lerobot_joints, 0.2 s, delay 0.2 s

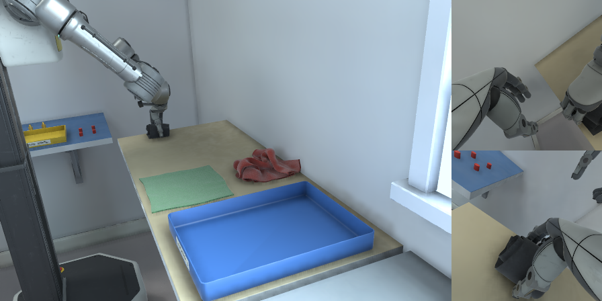R joints 46 9 -85 82 47 -39 -3, 457 187 21, 0 0 -100, 4 100 0, 91, tips 10 -2 134, 25 103 136, 7 106 135, -12 106 131. L joints 30 76 -76 132 6 -59 90, 477 306 178, 0 0 -100, -100 2 0, 50, tips 13 -17 134, 25 -84 135, 6 -84 136, -11 -84 131. Torso joints 925. Base. Camera 153 -1498 571, 32 87 -37, 93 -37 -6
{"right_j1.pos": 45.7, "right_j2.pos": 9.2, "right_j3.pos": -84.7, "right_j4.pos": 81.8, "right_j5.pos": 47.3, "right_j6.pos": -39.2, "right_j7.pos": -2.6, "right_grip.pos": 88, "right_thumb_x.pos": 9.9, "right_thumb_y.pos": -2.5, "right_thumb_z.pos": 133.9, "right_index_x.pos": 24.9, "right_index_y.pos": 103.4, "right_index_z.pos": 135.7, "right_middle_x.pos": 6.6, "right_middle_y.pos": 106.4, "right_middle_z.pos": 135.1, "right_ring_x.pos": -11.7, "right_ring_y.pos": 106.1, "right_ring_z.pos": 131.0, "left_j1.pos": 29.5, "left_j2.pos": 75.6, "left_j3.pos": -76.0, "left_j4.pos": 131.8, "left_j5.pos": 5.6, "left_j6.pos": -58.9, "left_j7.pos": 90.5, "left_grip.pos": 48, "left_thumb_x.pos": 13.1, "left_thumb_y.pos": -17.5, "left_thumb_z.pos": 134.4, "left_index_x.pos": 24.7, "left_index_y.pos": -83.9, "left_index_z.pos": 135.5, "left_middle_x.pos": 6.4, "left_middle_y.pos": -83.7, "left_middle_z.pos": 135.5, "left_ring_x.pos": -11.4, "left_ring_y.pos": -84.1, "left_ring_z.pos": 131.2, "t1.pos": 925.1, "forward.pos": 0.0, "left.pos": 0.0, "turn_left.pos": 0.0}

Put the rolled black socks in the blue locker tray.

{"right_j1.pos": 45.7, "right_j2.pos": 9.2, "right_j3.pos": -84.7, "right_j4.pos": 81.8, "right_j5.pos": 47.3, "right_j6.pos": -39.2, "right_j7.pos": -2.6, "right_grip.pos": 75, "right_thumb_x.pos": 11.4, "right_thumb_y.pos": 4.4, "right_thumb_z.pos": 134.0, "right_index_x.pos": 24.9, "right_index_y.pos": 96.4, "right_index_z.pos": 135.7, "right_middle_x.pos": 6.6, "right_middle_y.pos": 98.0, "right_middle_z.pos": 135.1, "right_ring_x.pos": -11.7, "right_ring_y.pos": 96.1, "right_ring_z.pos": 130.9, "left_j1.pos": 29.5, "left_j2.pos": 75.6, "left_j3.pos": -76.0, "left_j4.pos": 131.8, "left_j5.pos": 5.6, "left_j6.pos": -59.0, "left_j7.pos": 90.5, "left_grip.pos": 48, "left_thumb_x.pos": 13.1, "left_thumb_y.pos": -16.8, "left_thumb_z.pos": 134.3, "left_index_x.pos": 24.6, "left_index_y.pos": -84.9, "left_index_z.pos": 135.2, "left_middle_x.pos": 6.4, "left_middle_y.pos": -83.6, "left_middle_z.pos": 135.5, "left_ring_x.pos": -11.3, "left_ring_y.pos": -83.5, "left_ring_z.pos": 131.6, "t1.pos": 925.1, "forward.pos": 0.1, "left.pos": 0.1, "turn_left.pos": 0.0}
